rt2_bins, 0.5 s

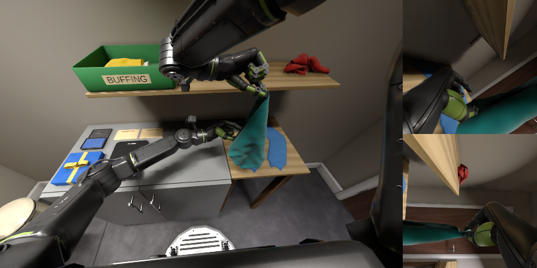R 393 -185 1197, -47 -73 -50, 69 -65 31, 0, tips 12 41 125, 17 53 126, 6 45 63, -10 43 56, -22 42 51. L 445 -187 979, -47 -88 -5, -88 47 -1, 16, tips 14 -25 124, 15 -69 125, 6 -43 74, -10 -40 66, -22 -39 59. Base. Camera 102 -6 1379, 66 -5 -75, -8 -100 0

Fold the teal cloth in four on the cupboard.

0 128 128 128 128 128 128 255 128 128 128 128 128 128 128 128 128 128 128 128 128 128 128 128 128 121 123 132 128 211 128 128 128 128 128 128 128 128 128 128 128 128 128 128 128 128 128 128
